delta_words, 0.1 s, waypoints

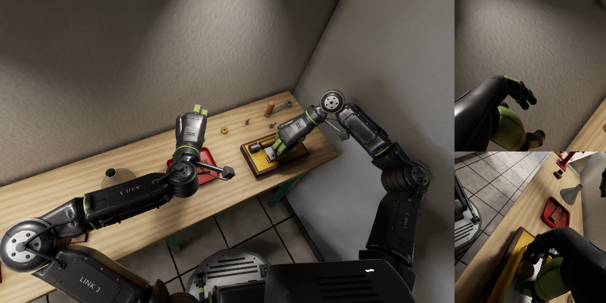R 276 710 412, -1 100 0, -90 0 -44, 31, tips 15 24 125, 24 70 125, 6 69 126, -10 40 66, -21 39 59. L -21 587 408, 1 76 65, -7 65 -76, 42, tips 15 -19 124, 24 -75 126, 6 -75 125, -10 -40 66, -22 -39 59. Base. Camera 799, 9 87 48, 99 -10 0

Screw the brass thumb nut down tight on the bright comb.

R away 1 cw 1 close 7t500506500i500496501m501495500l500500500 L left 1 tipaway 0 open 1t500500500i500499500m501500500r500500500l500500500 B500500500
